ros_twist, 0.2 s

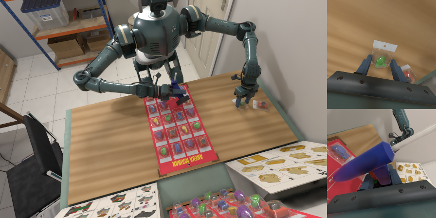R 454 -43 954, 29 91 -29, 39 17 91, 38. L 597 264 866, 23 -1 -97, 0 100 -1, 53. Base. Camera 904 -301 1661, -49 16 -86, 39 92 -5

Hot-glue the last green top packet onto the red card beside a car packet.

right_twist: {linear: {x: 0.001, y: -0.007, z: 0.000}, angular: {x: 0.00, y: 0.00, z: 0.00}}
right_gripper: {position: 0.028}
left_twist: {linear: {x: 0.000, y: 0.000, z: 0.000}, angular: {x: 0.00, y: 0.00, z: 0.00}}
left_gripper: {position: 0.053}
cmd_vel: {linear: {x: 0.000, y: 0.000}, angular: {z: 0.00}}
